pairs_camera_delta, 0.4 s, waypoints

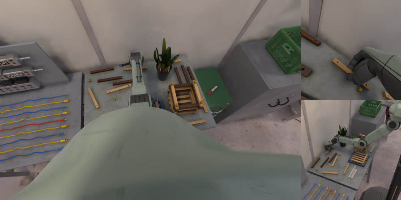R -124 -248 1075, 0 44 90, -16 -89 44, 12, tips 21 43 148, 28 76 148, 4 74 146, -14 48 80. Base. Camera 878, 0 -44 -90

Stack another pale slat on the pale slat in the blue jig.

position x=+0 y=-11 z=-55 rotation rx=+0.0 ry=+0.2 rz=+0.5 grip=-12 thumb thumb_x=+1 thumb_y=+16 thumb_z=-6 index index_x=-1 index_y=-8 index_z=-3 middle middle_x=+0 middle_y=-7 middle_z=-3 ring ring_x=+1 ring_y=+0 ring_z=+0
